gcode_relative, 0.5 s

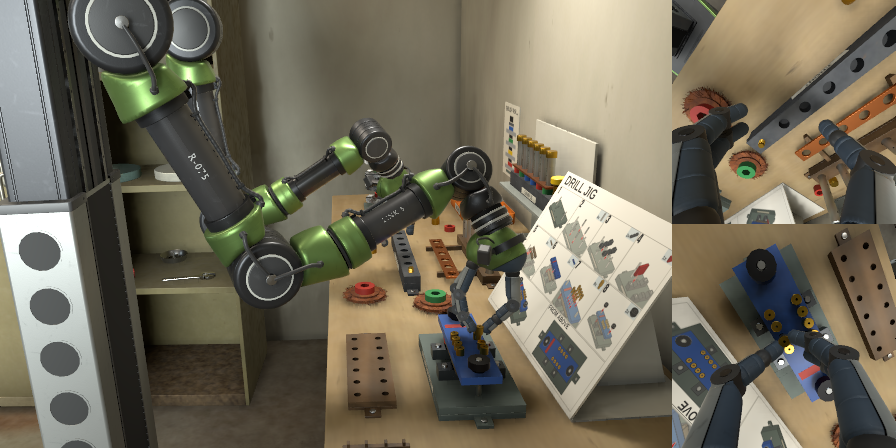R 560 -161 95, -21 -18 -96, -89 44 12, 13, tips 0 -9 146, 12 13 148, -12 29 146. L 482 297 101, 0 0 -100, 77 64 0, 78, tips 0 48 146, 12 -47 147, -12 -47 147. Base. Camera 321 -1038 531, 2 96 -29, 100 -3 -4

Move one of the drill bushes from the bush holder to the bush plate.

T1 G91 G1 X0.7 Y-0.5 Z-7.3 A-0.5 B-2.1 C0.0 S0.0
T2 G91 G1 X0.0 Y0.0 Z0.0 A0.0 B0.0 C0.0 S78.8
